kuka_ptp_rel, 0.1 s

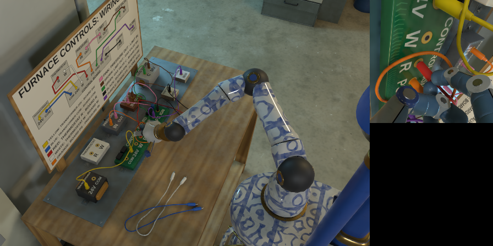R joints -128 -70 -111 112 47 -58 -82, 666 -77 898, 71 -22 -67, 64 -19 74, 15, tips 0 29 102, 7 4 143, -9 4 143. Torso joints 538. Base. Camera 138 685 2071, 26 -58 -77, -91 -41 1

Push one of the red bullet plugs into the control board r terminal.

PTP_REL {A1 -0.67, A2 1.08, A3 -1.26, A4 -0.11, A5 0.13, A6 1.00, A7 1.18}
GRIP(12.3)
SET_thumb({thumb_x 0.0, thumb_y -1.0, thumb_z -1.0})
